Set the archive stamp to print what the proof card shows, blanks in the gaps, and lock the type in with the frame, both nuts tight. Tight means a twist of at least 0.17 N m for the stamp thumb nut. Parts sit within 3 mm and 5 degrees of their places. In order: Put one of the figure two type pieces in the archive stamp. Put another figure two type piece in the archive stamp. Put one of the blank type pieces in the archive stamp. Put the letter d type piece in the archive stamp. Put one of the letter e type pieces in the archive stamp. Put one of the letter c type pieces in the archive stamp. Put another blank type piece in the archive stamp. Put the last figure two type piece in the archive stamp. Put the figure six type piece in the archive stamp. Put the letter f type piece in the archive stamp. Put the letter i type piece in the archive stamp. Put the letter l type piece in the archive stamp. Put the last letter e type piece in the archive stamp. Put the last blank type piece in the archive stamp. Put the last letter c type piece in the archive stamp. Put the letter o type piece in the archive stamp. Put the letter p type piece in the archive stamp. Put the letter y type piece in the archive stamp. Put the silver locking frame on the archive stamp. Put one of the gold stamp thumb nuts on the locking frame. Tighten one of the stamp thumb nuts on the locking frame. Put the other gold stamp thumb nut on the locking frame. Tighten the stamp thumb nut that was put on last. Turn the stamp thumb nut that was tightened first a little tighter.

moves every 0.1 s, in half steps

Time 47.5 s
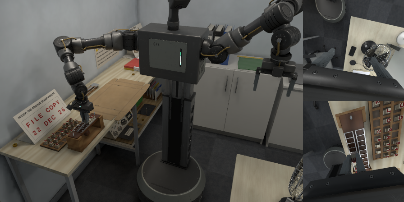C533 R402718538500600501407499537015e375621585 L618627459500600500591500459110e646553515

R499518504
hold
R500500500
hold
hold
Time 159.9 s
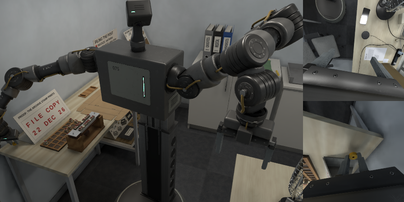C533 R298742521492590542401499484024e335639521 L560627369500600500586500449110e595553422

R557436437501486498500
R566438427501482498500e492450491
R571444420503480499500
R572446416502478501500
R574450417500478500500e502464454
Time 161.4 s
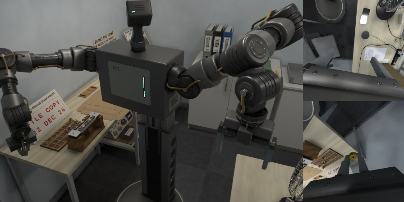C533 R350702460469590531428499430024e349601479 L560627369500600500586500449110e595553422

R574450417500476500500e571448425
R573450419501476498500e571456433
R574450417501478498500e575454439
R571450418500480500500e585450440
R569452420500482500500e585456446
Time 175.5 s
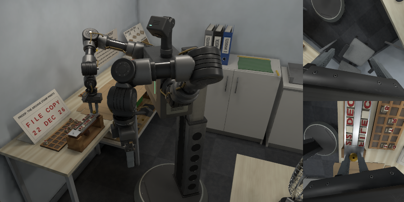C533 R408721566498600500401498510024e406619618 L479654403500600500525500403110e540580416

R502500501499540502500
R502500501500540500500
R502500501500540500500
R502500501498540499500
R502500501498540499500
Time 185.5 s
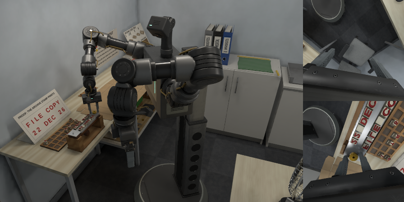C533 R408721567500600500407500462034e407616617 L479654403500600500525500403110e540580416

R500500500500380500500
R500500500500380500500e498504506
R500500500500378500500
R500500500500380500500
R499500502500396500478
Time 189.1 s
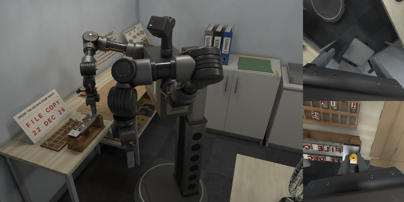C533 R408721567500600500512500599022e405625621 L479654403500600500525500403110e540580416

R499500502500622500500e499510504
R499500502500622500500
R499500502500622500500
R499500502500622500500
R499500502500622500500e501494498
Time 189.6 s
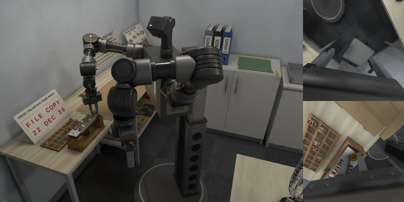C533 R408721566500600500592500538022e405629622 L479654403500600500525500403110e540580416

R499500502500620500500e503482492
R499500502500622500500
R499500502500622500500
R499500502500622500500e499508502
R499500502500622500500
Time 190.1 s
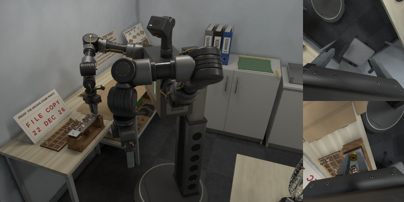C533 R408721567500600500579500439022e405628622 L479654403500600500525500403110e540580416

R499500502500602500500
R499500502500560500500
R500500500500524500500
hold
hold
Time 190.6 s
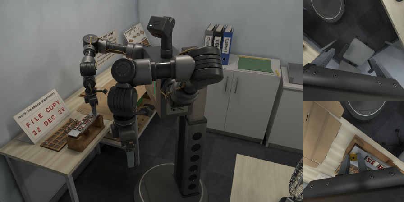C533 R408721567500600500542500409022e405629623 L479654403500600500525500403110e540580416

R500500500500498500514
R500500500500498500512
hold
hold
R500500500500498500500
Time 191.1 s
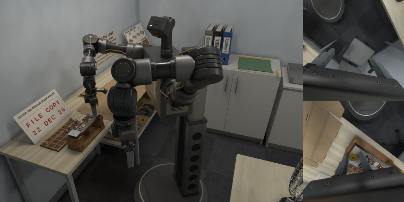C533 R408721567500600500543500410034e405629623 L479654403500600500525500403110e540580416

R500500500500462500500
R500500500500418500500e501486496
R500498500500388500500
R500498500500380500500
R502500501500378500500
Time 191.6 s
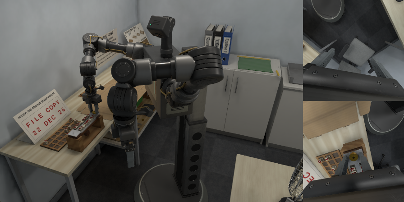C533 R408721566500600500594500465034e405627622 L479654403500600500525500403110e540579416

R502500501500378500500e503486492
R502500501500378500500
R501500498500378500500
R501500498500378500500e503486492
R500500500500378500500
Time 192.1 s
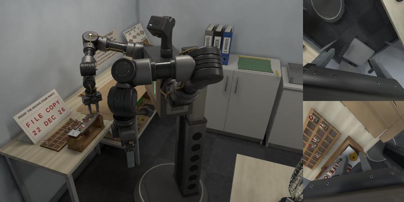C533 R408721566500600500577500564034e405624621 L479654403500600500525500403110e540580416

R499498502500378500500
R499498502500378500500
R500500500500378500500e503484492
R500500500500380500500
R500500500500380500500
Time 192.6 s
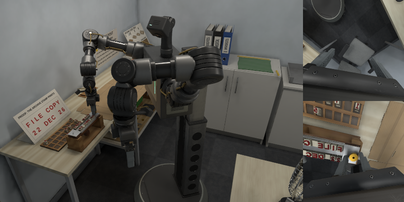C533 R408721566500600500483500599034e406621619 L479654403500600500525500403110e540579416

R501500498500378500500
R500500500500378500500e503484491
R499500502500378500500
R500498500498378499500
R500498500498378499500e504488493
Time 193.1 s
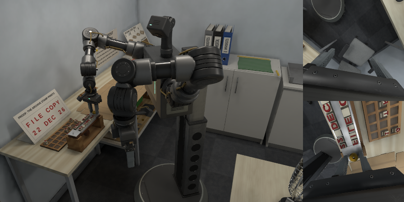C533 R408721566500600500406500534034e406618617 L479654403500600500525500403110e540579416

R500500500500380500500
R502500501500378500500
R500500500500378500500
R500500500500380500500e499504504
R499500502500378500500
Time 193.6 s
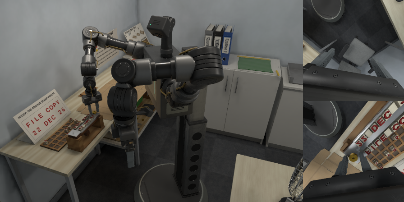C533 R408721566500600500423500436034e407616616 L479654403500600500525500403110e540579416

R499500502500378500500
R500500500500378500500
R500500500500382500478
R500498500500416500500
R500498500500460500500
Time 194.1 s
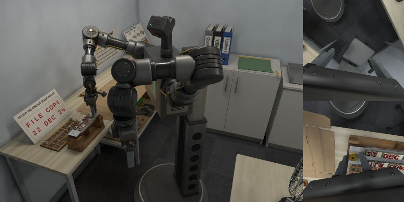C533 R408721566500600500501500400028e407615616 L479654403500600500525500403110e540579416

hold
hold
hold
R500500500500504500500
R500500500500538500500e501500498
R500500500500582500500
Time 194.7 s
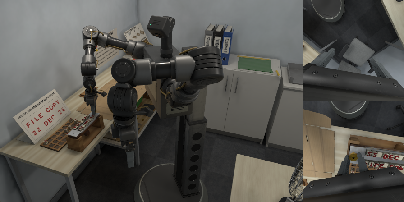C533 R408721566500600500494500400024e407615616 L479654403500600500525500403110e540580416

R500500500500612500500
R500500500500622500500e496512507
R500500500500622500500
R500502500500622500500
R500500500500622500500e497512508
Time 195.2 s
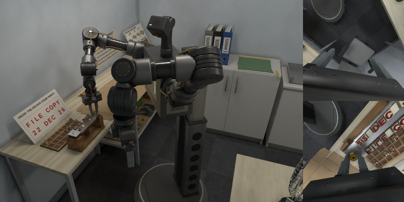C533 R408721566500600500413500451024e406618617 L479654403500600500525500403110e540579416

R500500500500622500500
R500500500500622500500
R500500500500622500500e497510508
R500500500500622500500
R500500500500618500500
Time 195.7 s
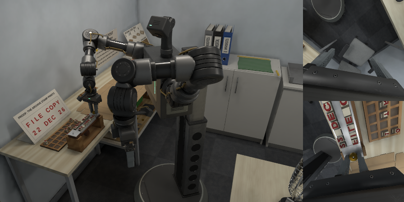C533 R408721566500600500414500551024e406621619 L479654403500600500525500403110e540580416

R500500500499596502500
R500500500499566502500
R500500500500546500500
R500500500500542500500e501498498
R500500500500540500500
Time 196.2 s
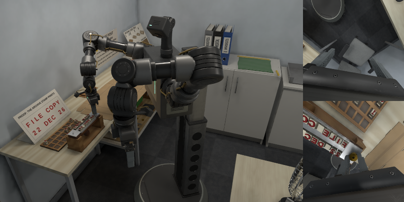C533 R408721566500600500458500591024e405623620 L479654403500600500525500403110e540580416

R500500500500542500500
R500500500500564500500
R500500500500594500500
R500500500500590500500
R500500500500566500500
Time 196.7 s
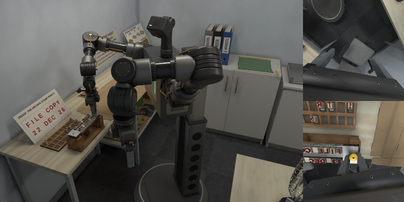C533 R408721566500600500517500599024e405625621 L479654403500600500525500403110e540580416

R500500500500546500500e500500500
R500500500500540500500
R500500500500540500500
R500500500500542500500
R500500500500566500500
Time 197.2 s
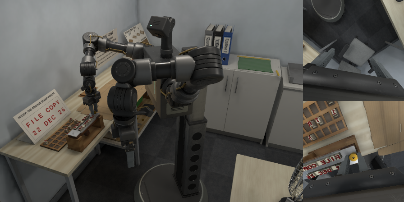C533 R408721566500600500552500585024e405626621 L479654403500600500525500403110e540580416

R500500500500594500500e499508504
R500500500500614500500
R500500500500620500500
R500500500500622500500e500500500
R500500500500622500500e502484494
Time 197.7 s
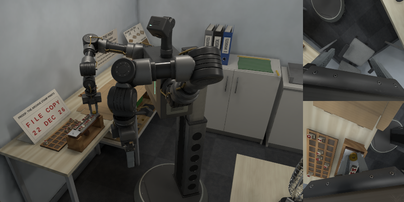C533 R408721566500600500600500510024e405628622 L479654403500600500525500403110e540580416

R502500501500622500500
R502500501500622500500e500502500
R500500500500622500500
R500500500500620500500
R500500500500584500500
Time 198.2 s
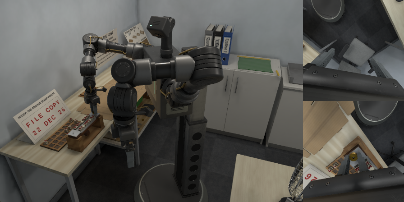C533 R408721566500600500558500419024e405628622 L479654403500600500525500403110e540580416

R500500500500538500500
R500500500500510500500
hold
hold
R500500500500500500514
R500500500500500500510
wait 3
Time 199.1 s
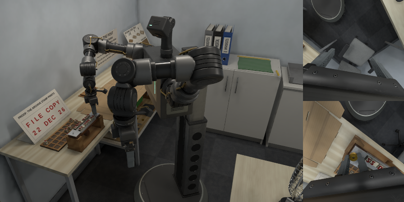C533 R408721566500600500543500410024e405629622 L479654403500600500525500403110e540580416

hold
hold
hold
R500500500500482500500
R500500500500438500500e501488496
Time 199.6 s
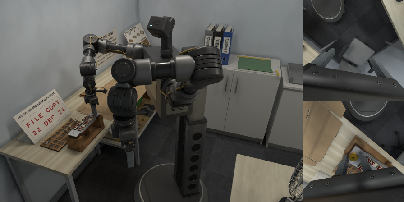C533 R408722566500600500551500414034e405629622 L479654403500600500525500403110e540580416

R500500500500398500500
R502500501500380500500
R502500501500378500500e502488494
R500500500500376500500
R500500500500376500500
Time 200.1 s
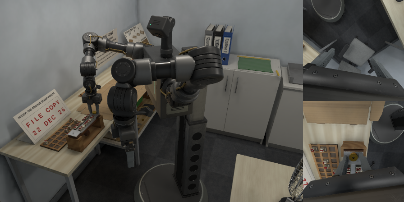C533 R408722566500600500600500499034e405626621 L479654403500600500525500403110e540579416

R500500500500376500500e503488492
R499500502500376500500
R499500502500376500500
R500500500500376500500e503484492
R500498500500376500500
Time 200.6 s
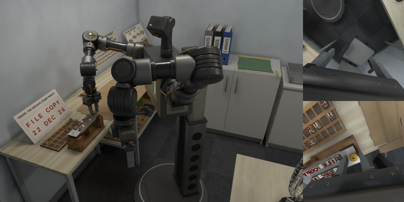C533 R408722566500600500549500587034e405623620 L479654403500600500525500403110e540580416

R500498500500376500500
R502500501500376500500e503484497
R500500500500376500500
R500500500500376500500
R500500500500376500500
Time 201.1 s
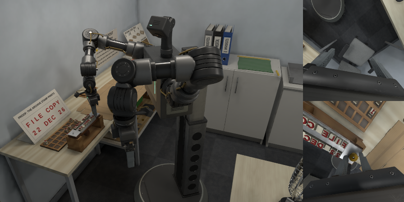C533 R408722566500600501448499585034e406620618 L479654403500600500525500403110e540580416

R500500500498376499500e504484495
R500500500500376500500
R500500500500376500500
R502500501500376500500
R500498500500376500500e504486495
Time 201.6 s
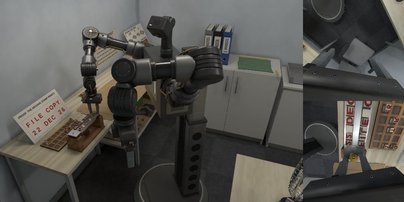C533 R408722566500600500400500495034e407617616 L479654403500600500525500403110e540579416

R499500502500376500500e501498504
R499500502500376500500
R500500500501378498500
R500498500500378500500
R500500500500392500478
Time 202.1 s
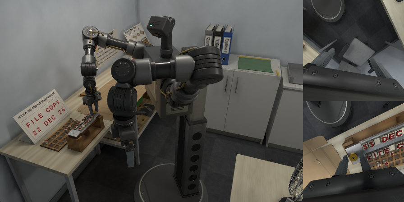C533 R408722566500600500455500411034e407615616 L479654403500600500525500403110e540580416

R500500500500438500500
R500500500500478500500
hold
hold
hold
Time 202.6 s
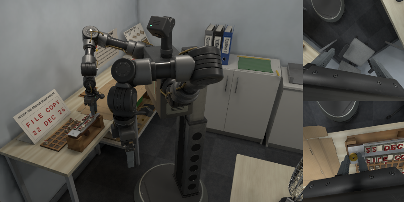C533 R408722566500600500472500404024e407615616 L479654403500600500525500403110e540580416

hold
hold
R500500500500518500500
R500500500500562500500
R500500500500600500500
R500500500500620500500e497512503
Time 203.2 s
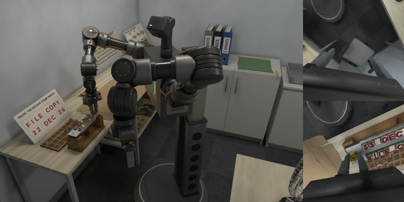C533 R408722566500600500440500420024e407616617 L479654403500600500525500403110e540580416

R500500500500624500500
R500500500500624500500
R500500500500624500500e497510509
R500500500500624500500
R500500500500626500500
